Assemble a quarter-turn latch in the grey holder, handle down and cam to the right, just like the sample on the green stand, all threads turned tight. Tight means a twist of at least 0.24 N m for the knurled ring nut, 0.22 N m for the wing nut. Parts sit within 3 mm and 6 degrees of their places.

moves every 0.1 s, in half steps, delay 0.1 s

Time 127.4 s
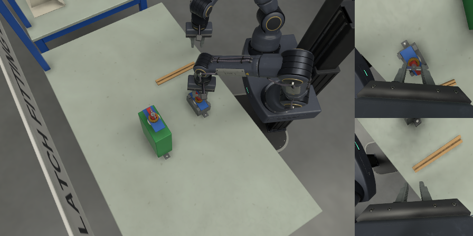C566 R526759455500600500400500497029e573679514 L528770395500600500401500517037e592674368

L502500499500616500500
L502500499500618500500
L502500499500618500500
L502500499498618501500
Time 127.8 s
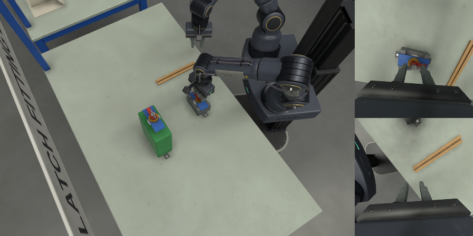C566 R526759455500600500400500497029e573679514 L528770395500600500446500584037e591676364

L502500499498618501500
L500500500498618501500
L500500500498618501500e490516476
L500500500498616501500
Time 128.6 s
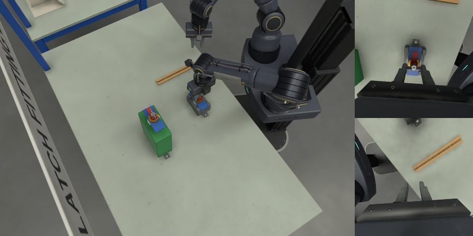C566 R526759455500600500400500497029e573679514 L528770395500600500589500545037e589681356

L500500500498594501500
L502500499499570503500
L500500500501558502500
L500500500500552500500e493512486
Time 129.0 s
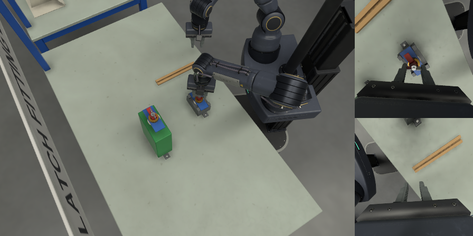C566 R526759455500600500400500497029e573679514 L528770395500600500598500480037e588683353

L500500500498542501500
L500500500499528503500
L500500500501520502500
L500500500501518502500
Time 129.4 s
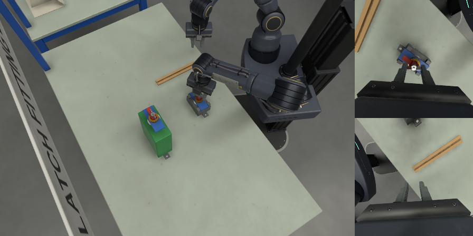C566 R526759455500600500400500497029e573679514 L528770395501600500588499453037e587685351

L500500500501520502500
L501500502501520502500
L501500502501520502500
L501500502499518503500
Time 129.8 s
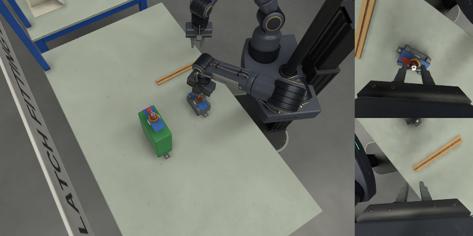C566 R526759455500600500400500497029e573679514 L528770395501600500582499442037e586685350

L501500502501520502500
L500500500501520502500
L500500500500520500500
L500500500501520502500
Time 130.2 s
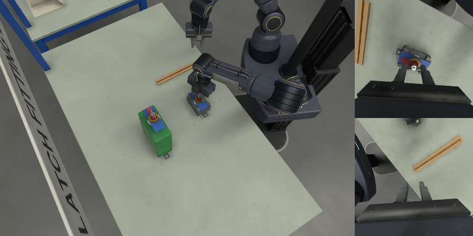C566 R526759455500600500400500497029e573679514 L528770395500600500574500432037e586686350

L503498501500496500500
hold
hold
hold
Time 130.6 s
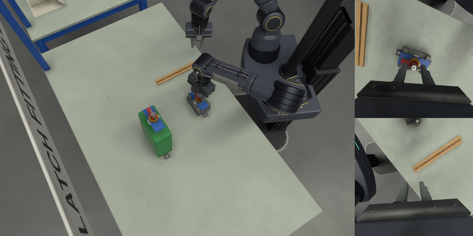C566 R526759455500600500400500497029e573679514 L528770395501600500572499431037e586686350

hold
L502498499500498500511
hold
hold
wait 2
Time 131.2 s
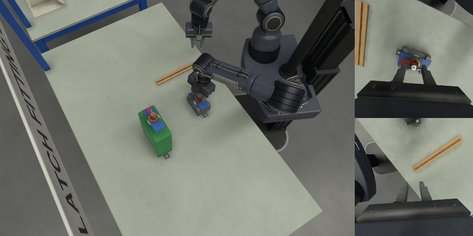C566 R526759455500600500400500497029e573679514 L528770395500600500573500431047e586686350

hold
L503496501
L503484501
L505466497500492500512
L514442488500470500500
